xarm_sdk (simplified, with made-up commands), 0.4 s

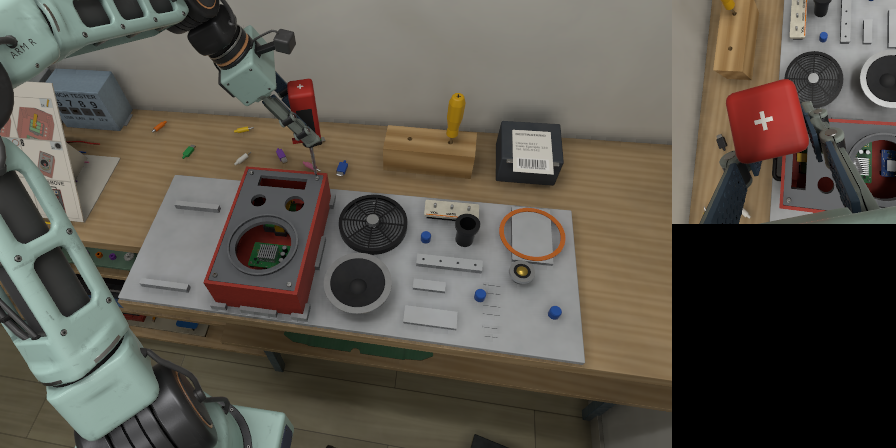R 562 -47 250, 13 -43 -89, -96 -28 0, 41. Base. Camera -47 -259 862, 55 17 -82, 17 -98 -9
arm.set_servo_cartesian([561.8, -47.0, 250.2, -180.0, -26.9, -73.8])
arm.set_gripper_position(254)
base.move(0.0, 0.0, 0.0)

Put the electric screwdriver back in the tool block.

arm.set_servo_cartesian([567.7, -53.6, 263.6, -179.9, -26.9, -71.1])
arm.set_gripper_position(194)
base.move(0.1, 0.1, 0.0)
